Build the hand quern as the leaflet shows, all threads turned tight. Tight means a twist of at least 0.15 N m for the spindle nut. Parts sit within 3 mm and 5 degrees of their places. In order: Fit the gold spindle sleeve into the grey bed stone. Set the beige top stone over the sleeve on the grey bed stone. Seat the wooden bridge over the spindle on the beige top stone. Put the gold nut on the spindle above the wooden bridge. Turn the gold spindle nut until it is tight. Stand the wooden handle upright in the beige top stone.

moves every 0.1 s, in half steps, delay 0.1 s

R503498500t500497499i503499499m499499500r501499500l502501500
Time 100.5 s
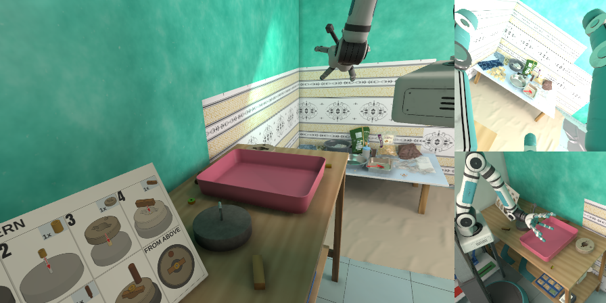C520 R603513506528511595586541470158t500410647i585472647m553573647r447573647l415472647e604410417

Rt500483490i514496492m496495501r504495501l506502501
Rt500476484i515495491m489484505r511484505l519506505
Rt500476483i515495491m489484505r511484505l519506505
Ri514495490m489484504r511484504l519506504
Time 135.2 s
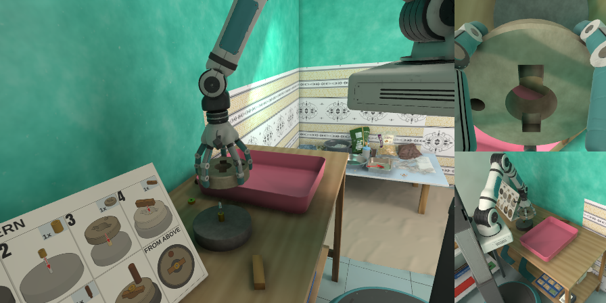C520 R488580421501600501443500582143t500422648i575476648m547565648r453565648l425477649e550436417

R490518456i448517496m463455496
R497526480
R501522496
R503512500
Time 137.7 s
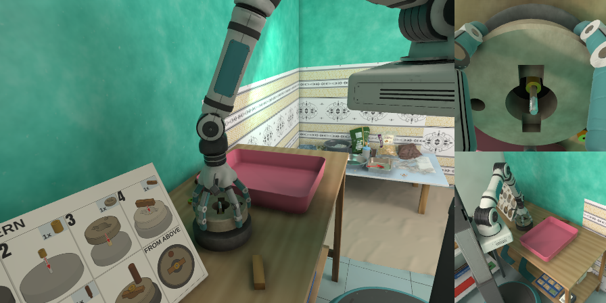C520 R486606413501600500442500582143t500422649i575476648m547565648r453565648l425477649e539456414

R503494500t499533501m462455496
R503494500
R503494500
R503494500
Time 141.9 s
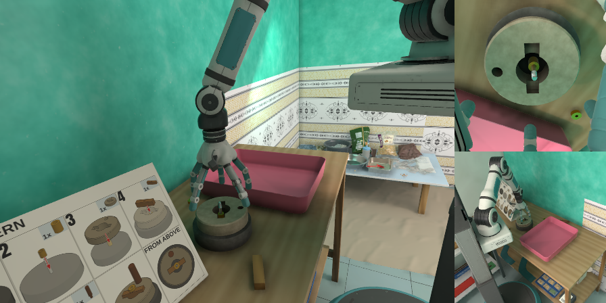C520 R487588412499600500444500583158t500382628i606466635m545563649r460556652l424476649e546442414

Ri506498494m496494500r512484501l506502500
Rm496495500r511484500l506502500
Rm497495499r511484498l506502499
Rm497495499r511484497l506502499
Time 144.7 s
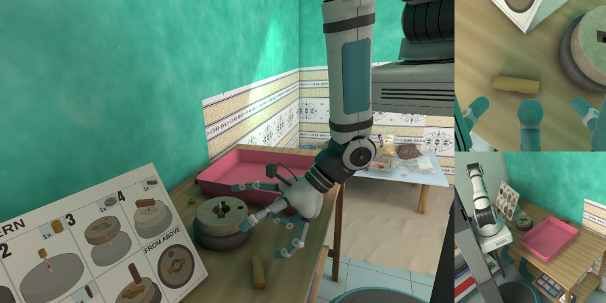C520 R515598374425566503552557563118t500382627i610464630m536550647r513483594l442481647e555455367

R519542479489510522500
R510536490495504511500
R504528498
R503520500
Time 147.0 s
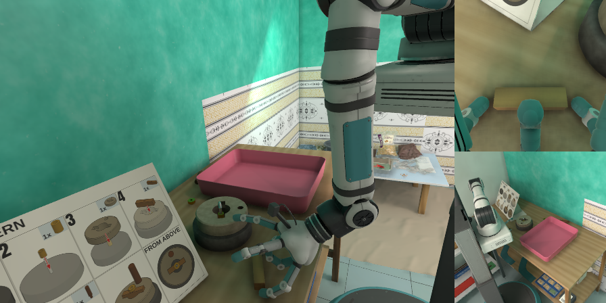C520 R506616371418557504549566557118t500382627i610464630m536550647r513483594l442481647e550479363

hold
hold
Rm491487500l515505500
Rm491488500
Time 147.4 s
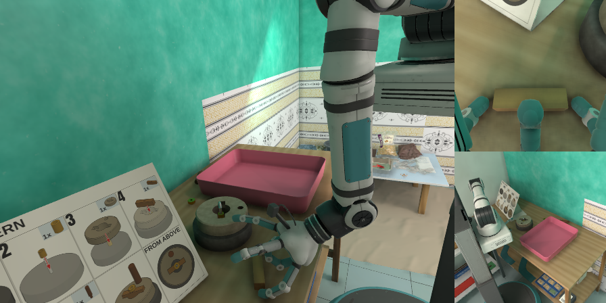C520 R506616371418557504549566557116t500382627i610464630m534548647r513483594l444482647e550479363

Rm491488500l514505500
Rm492489499l513505499
Rm491489499l514506499
hold
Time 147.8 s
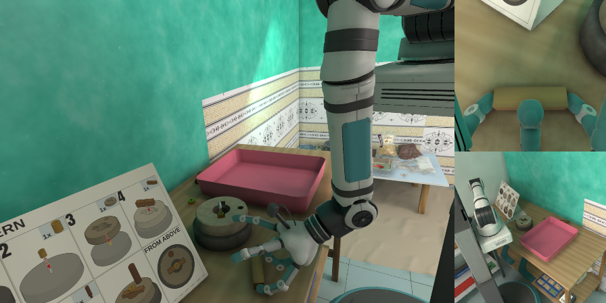C520 R506616371418557504549566557111t500382627i610464630m531540648r513483594l453483648e550479363

hold
Rm489491498l512507498
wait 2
R502488501
R500476503
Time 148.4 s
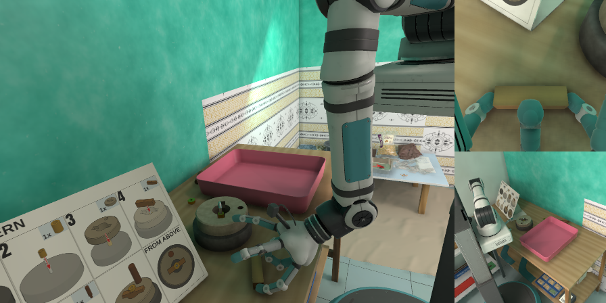C520 R506616371418557504549566557111t500382627i610464630m531540648r513483594l453483649e550479363

R499456504502498501500
R498438506507494500500
R495434514525480496500
R493442524544464490500
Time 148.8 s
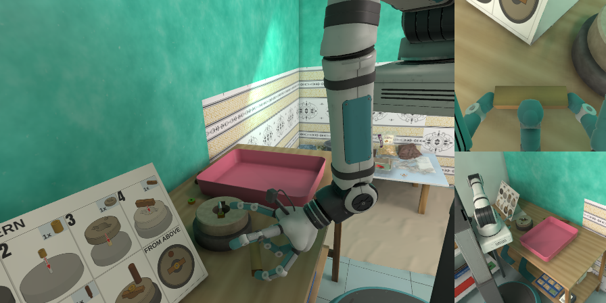C520 R506604372419558503545560566111t500382627i610464630m531540648r513483594l453483649e551466366

R489456529557454489500
R489466529561450489500
R489470529562448488500
R489470534562448488500
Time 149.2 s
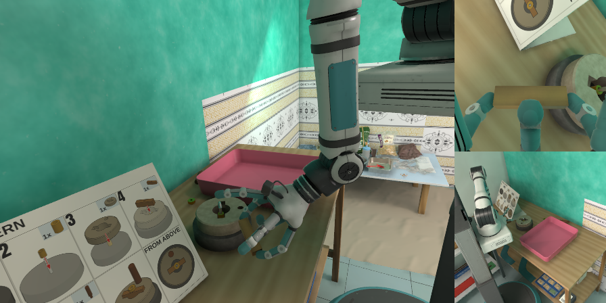C520 R503596378423564501518519596111t500382627i610464630m531540648r513483594l453483649e549454377

R486472537561446489500
R485476538559444490500
R486478541559444490500
R486480541559442490500
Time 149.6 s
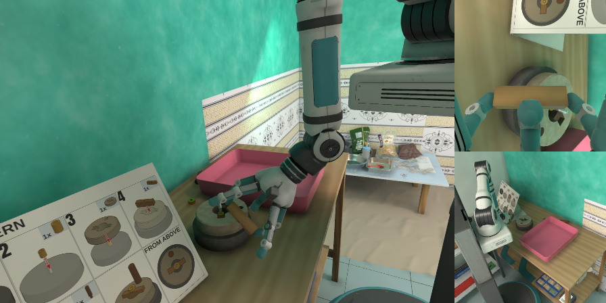C520 R500591387428570501476474594111t500382627i610464630m531540648r513483594l453483649e549446388

R486482541556440490500
R486484541556440490500
R486486541556440493500
R484488540555440492500
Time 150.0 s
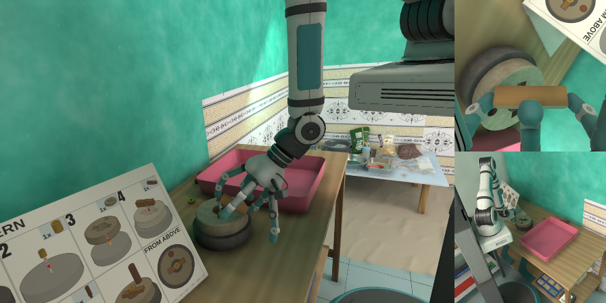C520 R497588395433574500442447562111t500382627i610464630m531540648r513483594l453483649e549441396

R484492540555438492500
R486494541552436493500
R486494537552436493500
R489496534552438493500
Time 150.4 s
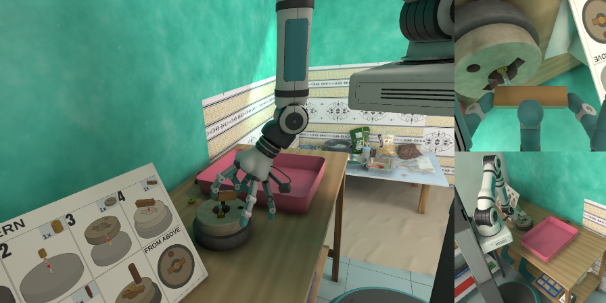C520 R493587403437578499422437504111t500382627i610464630m531540648r513483594l453483649e549438405

R490500532547440492500
R490502532542444493500
R489508529531458495500
R494512523518476495500
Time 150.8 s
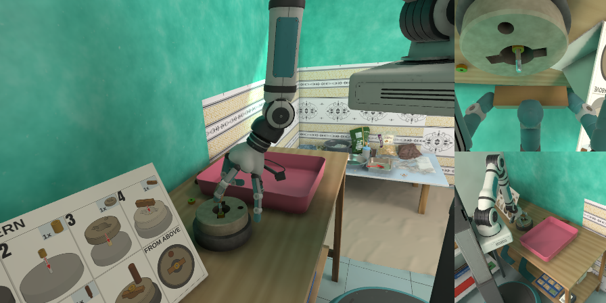C520 R491588410442581500430449450111t500382627i610464630m531540648r513483594l453483649e549437411

R497516515510490497500
R500516507
hold
R502500501499500502500
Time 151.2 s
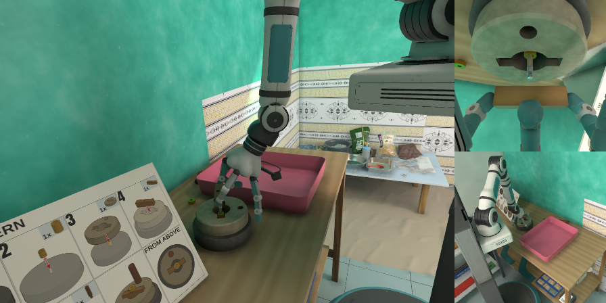C520 R490592413443583501432454442111t500382627i610464630m531540648r513483594l453483649e547440414

hold
hold
R503498500
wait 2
R504496498
hold
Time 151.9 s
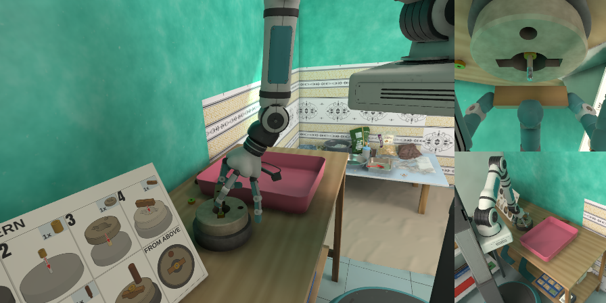C520 R490592413443582500433454442111t500382627i610464630m531540648r513483594l453483649e547441414

hold
hold
R503502502502498501500
R505506503
R503508502
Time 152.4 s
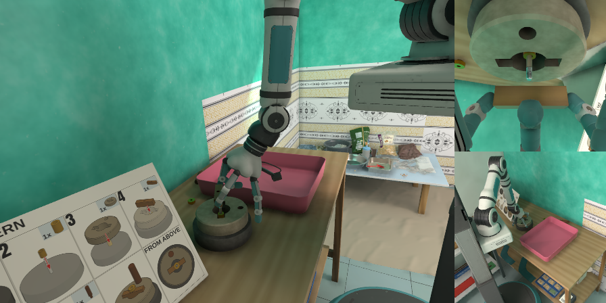C520 R490592413443582500434454441111t500382627i610464630m531540648r513483594l453483649e546441414

R503508500
R504508501
R504506501
R503504500
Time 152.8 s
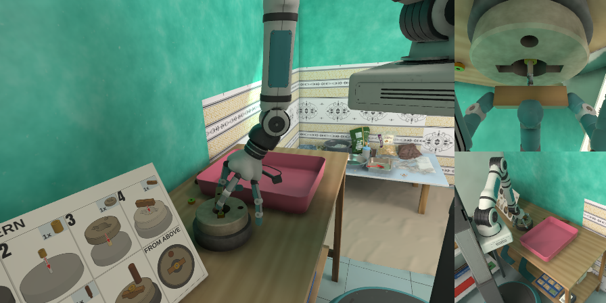C520 R490595413443582500433454441111t500382627i610464630m531540648r513483594l453483649e545443414

R503504500
R503502500501498498500
R502500501
hold
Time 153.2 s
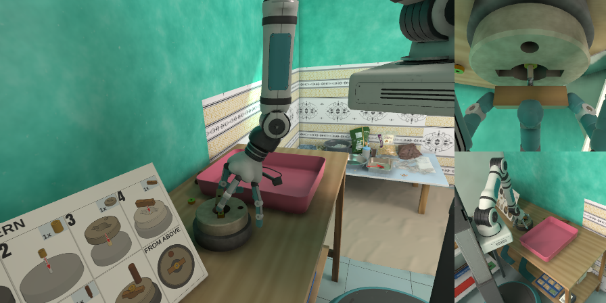C520 R490596413443582500434455441111t500382627i610464630m531540648r513483594l453483649e545444414

hold
hold
R503502500
R503504500
R503510500500502503500
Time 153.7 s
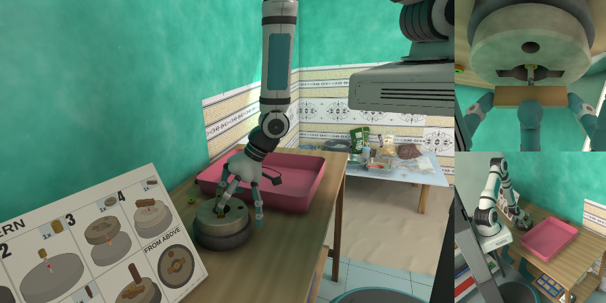C520 R490596413443582500434455441111t500382627i610464630m531540648r513483594l453483649e544445414

R503512500
R503512500
R502510501499500502500
R503506502
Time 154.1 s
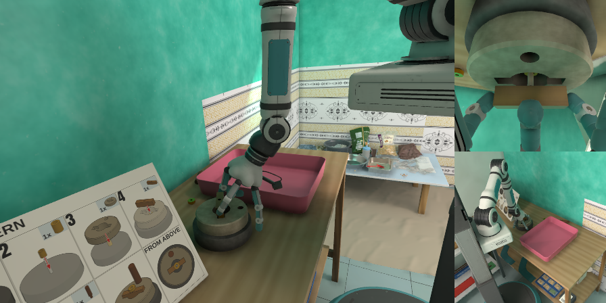C520 R490599413443582501434454441111t500382627i610464630m531540648r513483594l453483649e543447414

R503504502
R503502500
R503502500
R502502501
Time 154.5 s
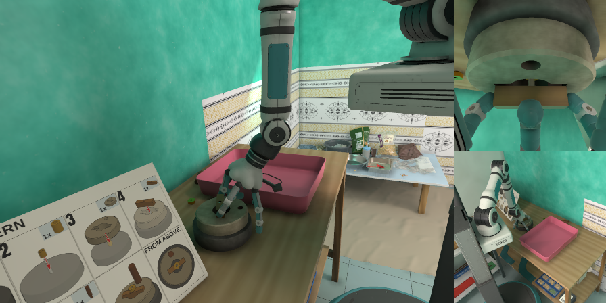C520 R490601414442582500434453441111t500382627i610464630m531540648r513483594l453483649e542449414

hold
hold
Rm506508500l489497500
Rm510514500l483494500
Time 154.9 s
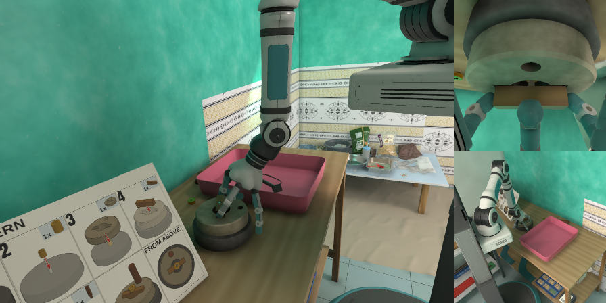C520 R490601414442582500434453441111t500382627i610464630m531540648r513483594l453483649e542449414

Rm511515500l482494500
Rm506509499l490497499
R503498500m499500498l500501498
Rm496496498l504503498
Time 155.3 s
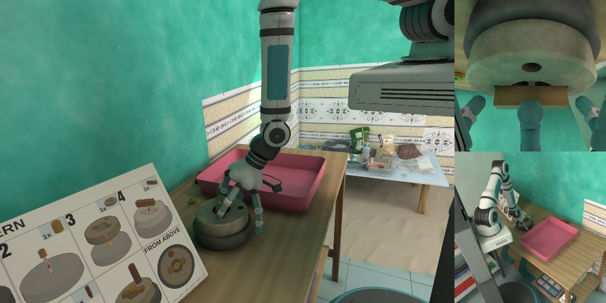C520 R490601414442582500434453441123t500382627i610464630m541554648r513483594l437478648e542449414

Rm496496499l504503499
hold
R503498500
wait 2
R503488500
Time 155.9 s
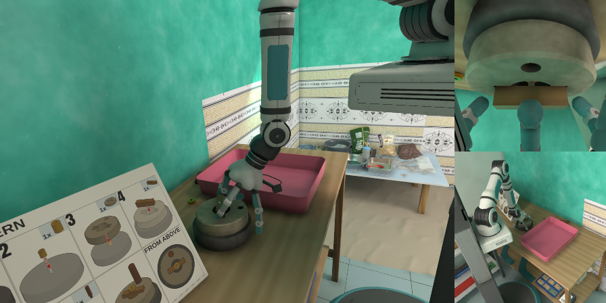C520 R490601414442582500434453441119t500382627i610464630m537550647r513483594l441481647e542449414

R503478500498502499500
R502468501495508497500
R500462500489516495500
R497466500477536484500
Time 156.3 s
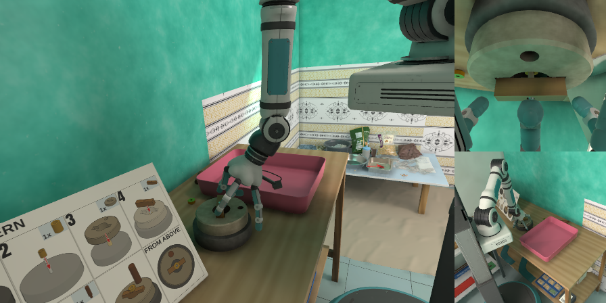C520 R490596414444583501430453446119t500382627i610464630m537550647r513483594l441481647e545443414

R497476500467554474500
R494480501466564469500
R494484501471562468500
R496488499483538478500
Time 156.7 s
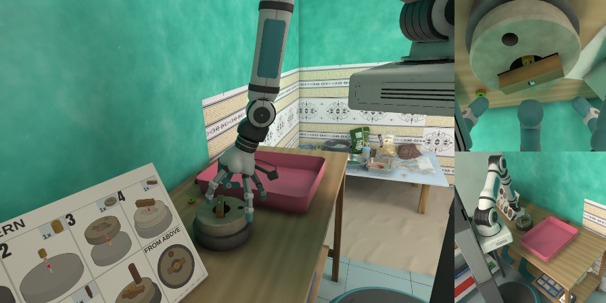C520 R489592414461592500408461490119t500382627i610464630m537550647r513483594l441481647e549438414

R501496498493514493500
R504498501
hold
hold
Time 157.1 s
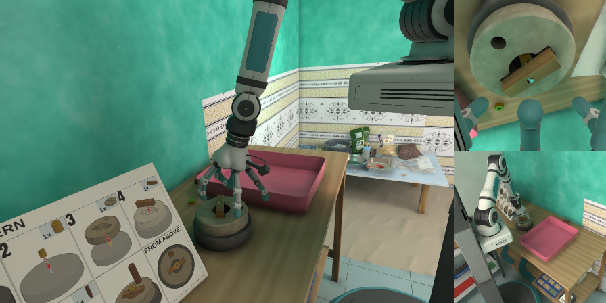C520 R489591413467594500406467503119t500382627i610464630m537550647r513483594l441481647e549437414

hold
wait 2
R503500502
hold
R503498502
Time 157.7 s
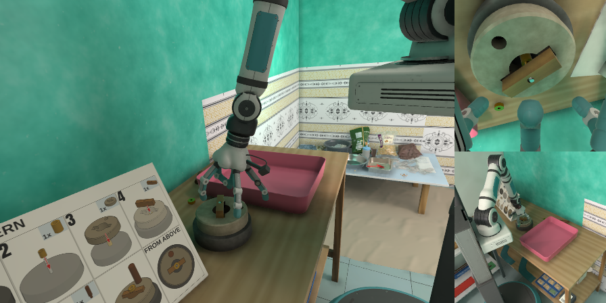C520 R489591414467594500406467502119t500382627i610464630m537550647r513483594l441481647e549438415

hold
hold
R502496501498504499500t500527517i464511517m509513500r483523539l485495500
R500494500495512494500t500537520i467510517m511516500r451568556l481494500
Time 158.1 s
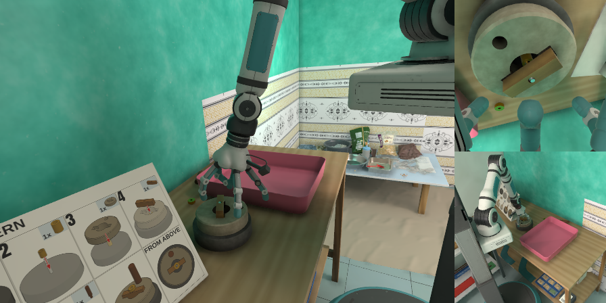C520 R489591414467594500406467503118t500382627i610465631m537550647r513483595l441481647e549437415

R497492500489530485500t500529515i476508512m512517499r443578546l481494499
R494492501486546478500t500508505i497501503m509512499r452566519l486495499
R493494503488554472500t500496501i504499501m506509499r470541498l490497499
R492496501490558469500t500496500
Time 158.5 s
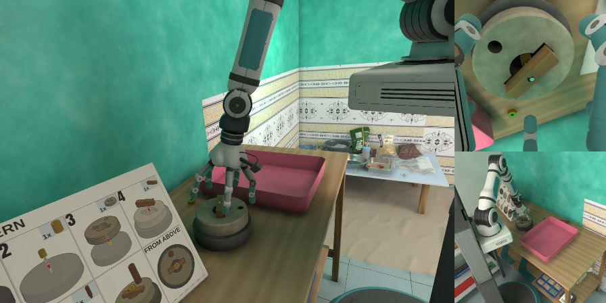C520 R488590414480598499406481530148t500413647i583473646m551570647r457559650l418473647e548439415

R492496501495552472500m501502500
R496498499498540479500
R498498499499524487500
R500498500502512494500
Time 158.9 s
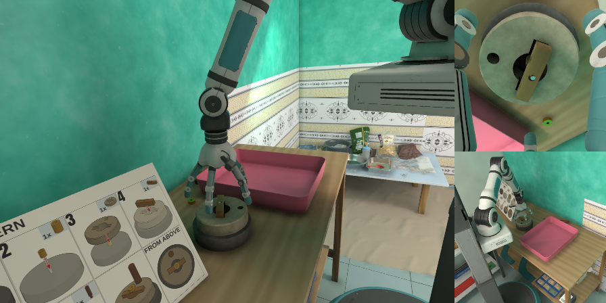C520 R486590414498600499421499561158t500410646i585472647m553573646r448572647l414472646e545443415

R500498500501504498500
hold
R503498500
hold
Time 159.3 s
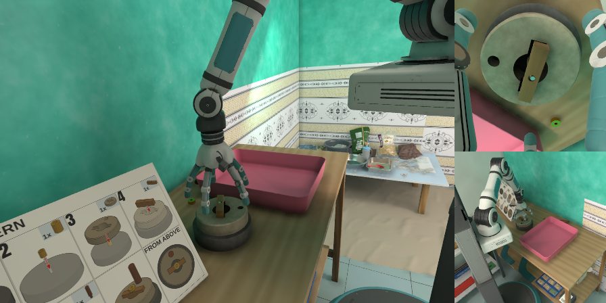C520 R486590414500600500423500564158t500410646i585472647m553573646r448572647l414472646e545444415

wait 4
R501496498
hold
hold
hold
R504508501
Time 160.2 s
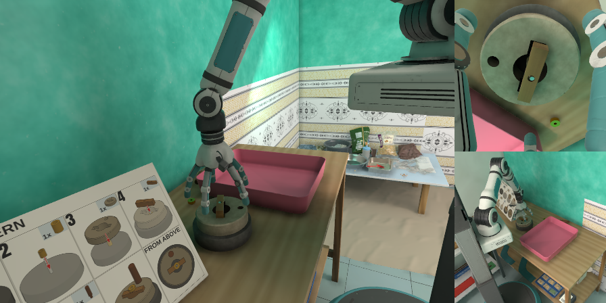C520 R486590414500600500423500563158t500410646i585472647m553573646r448572647l414472646e545443415

R504518501
R503530500500502500500
R503538500
R503542500
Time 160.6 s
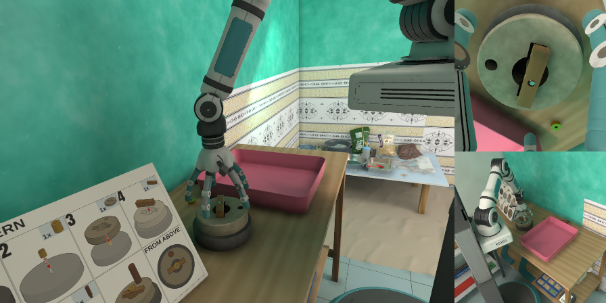C520 R486595414500600500423500564158t500410646i585472647m553573646r448572647l414472646e542448415

R503542500
R504540501
R504536501
R503526500
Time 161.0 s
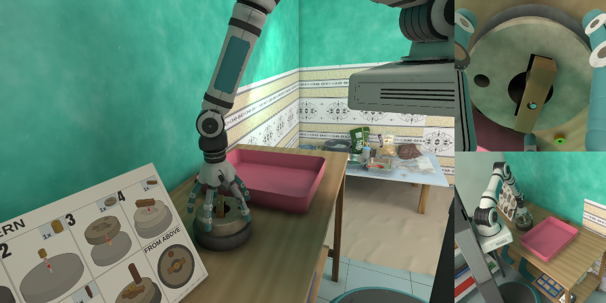C520 R486605414500600500423500564158t500410646i585472647m553573646r448572647l414472646e539455415

R503516500
hold
R503500500
hold
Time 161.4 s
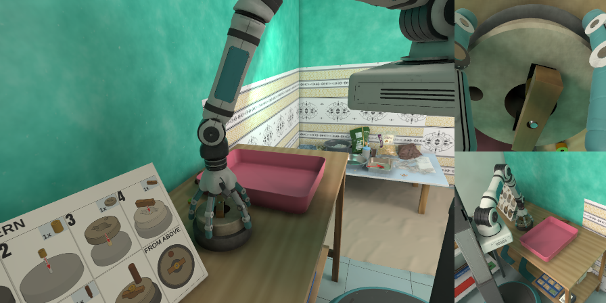C520 R486608413500600500423500564158t500410646i585472647m553573646r448572647l414472646e538457415

hold
Rt500503500i499501499m499498500r501499499l502500500
Rt500506500i495502500m497495500r503496500l506502500
Rt500509500i492502500m495493500r504494500l509503500
Rt500510500i491503500m494492500r505492500l510503500
Rt500506500i499500500m499499500r501499500l501500500
Rt500507502i485505503m491487503r508489503l514504503
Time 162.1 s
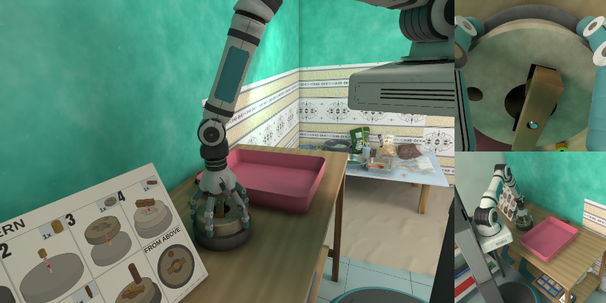C520 R486608413500600500423500564146t500420646i578475646m548566646r452566647l423475646e538457415

Rt500522504i464512503m478469503r522471503l535511503
Rt500536502i445518496m466452496r534454496l554517496
Rt500537501r533455496
Ri446518496l552517496
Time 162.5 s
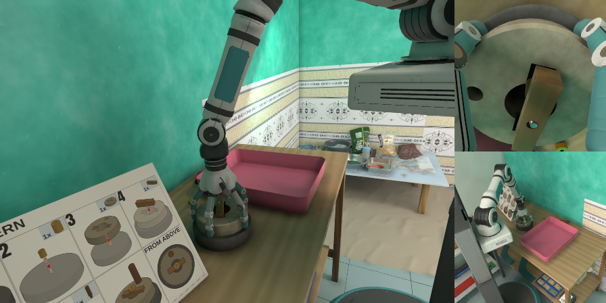C520 R486608413500600500423500564143t500421648i576475647m547565647r453564648l426476648e538457415

hold
Rr533455496
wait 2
R502498501
R500498500
R497498500
hold
R496498499
R493498500
R493498500
Ri447519496m468452496
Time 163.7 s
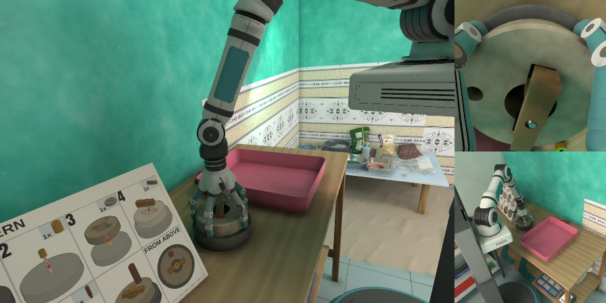C520 R486608413500600500423500564143t500421648i576475647m547565647r453564648l425476648e538458415

R497498500
hold
R500498500
R503498500
R504498501
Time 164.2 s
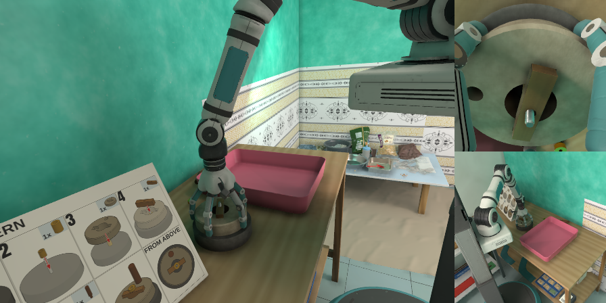C520 R485608413500600500423500564143t500421648i576475647m547565647r453564648l426476648e538458415

R507498500
R509498501
hold
R509498501
Rt500535501i446519496m468451496r534455496
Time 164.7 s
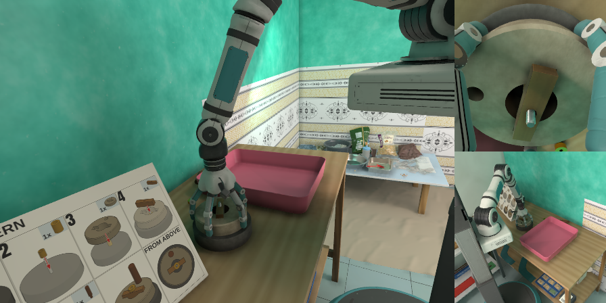C520 R486608413500600500423500564143t500422648i576475647m547565647r454565648l426476648e538457415

hold
hold
R503498500
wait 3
R504498501t500521502i467512502m480469502r520472502l532510501
R506498502t500504500i494502501m497495501r503495501l505502501
R507498500t500499500i501500500m500500501r500501500l499500500
Rm500500501
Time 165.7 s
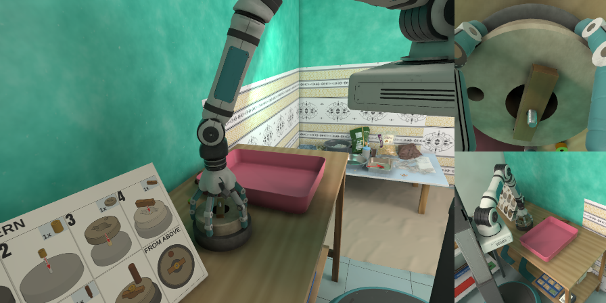C520 R486608414500600500423500564145t500421647i577475647m548566647r454566647l425476648e538457415

Rt500499501i500500501m500500501r500500501
Rr499499501l499499501
R504498501t500496500i502499501m501501501r498502501l496498501
Rt500490499i505497500m502503500r495504500l493497500
Rt500492499i506497500m503504500r495505499l493497499
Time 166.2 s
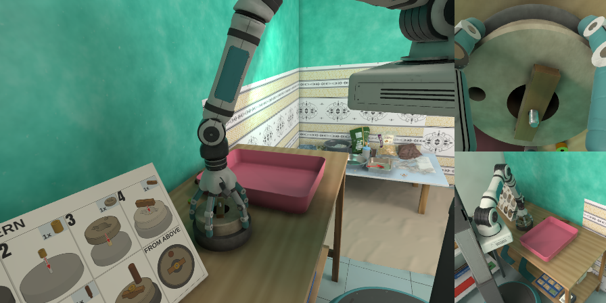C520 R486608414500600500423500564157t500415648i583474647m552571647r450570648l420474648e538457415

Ri505498499
Ri501500500m501501500r499501499
hold
Rm499500501l499499499
Rm499499501
Rm498499501
Rm498498501l499500500
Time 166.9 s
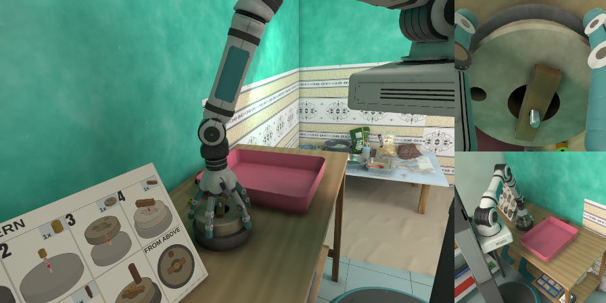C520 R486608414500600500423500564158t500410647i586472647m553574647r447573646l414472647e538457415

Rm498498501
hold
R503494500m498498501
R503486500
R504474501m498498500
R504458501m499499500
R496448502m501500499
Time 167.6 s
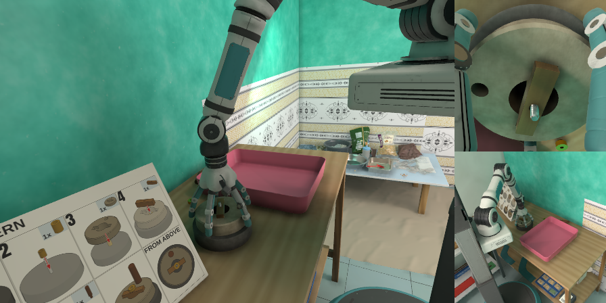C520 R486605414500600500423500564158t500410647i586472647m552572647r447573646l414472647e539455415

R484444506
R479450509500500503500m501501500
R481462509m501501500
R489476505
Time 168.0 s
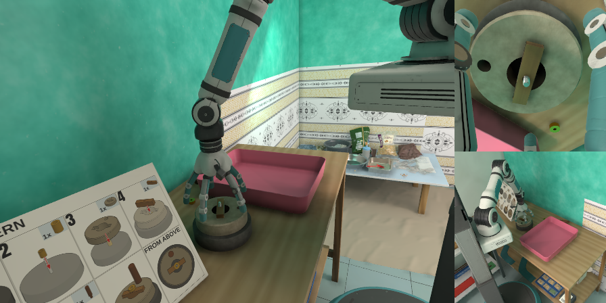C520 R483593415499600500423499564158t500410647i586472647m553573647r447573646l414472647e543447416

R496488502
hold
hold
R501484506499502502500t500501500i498501500m499499500r501499500l501500500
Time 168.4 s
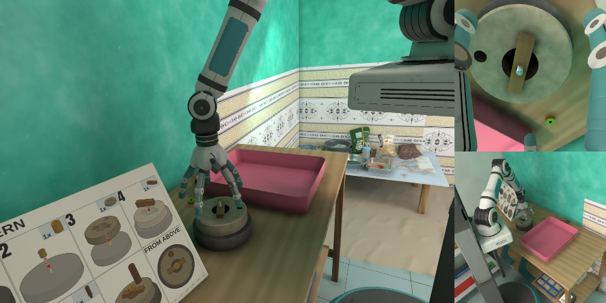C520 R481591415499600500423499564158t500410647i586472647m553573647r447573646l414472647e543446416

R494470515t500504500i495502500m497496500r503496500l505502500
R479462544500510503500t500508500i493502500m495494500r505493500l508503500
R461466573500518503500t500510500i491503500m494492500r506492500l509503500
R447478595500522503500t500510500i490503500m494492500r506492500l509503500
